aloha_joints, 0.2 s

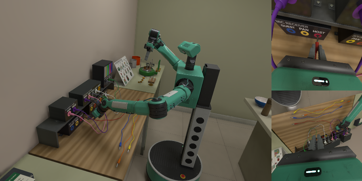R joints 124 14 -72 98 -62 88 -84, 410 92 452, 15 34 -93, 0 94 35, 5. L joints 103 71 -119 94 -116 33 41, 706 511 69, 71 0 -70, 1 -100 0, 12. Torso joints 598. Base. Camera 165 1436 785, 20 -89 -42, -96 -26 8
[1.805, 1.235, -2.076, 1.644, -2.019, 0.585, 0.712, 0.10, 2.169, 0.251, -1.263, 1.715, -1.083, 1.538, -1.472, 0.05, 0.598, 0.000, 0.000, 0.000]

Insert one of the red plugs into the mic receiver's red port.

[1.766, 1.217, -2.074, 1.621, -2.046, 0.556, 0.743, 0.00, 2.169, 0.251, -1.262, 1.716, -1.083, 1.538, -1.471, 0.07, 0.598, 0.000, 0.000, 0.000]
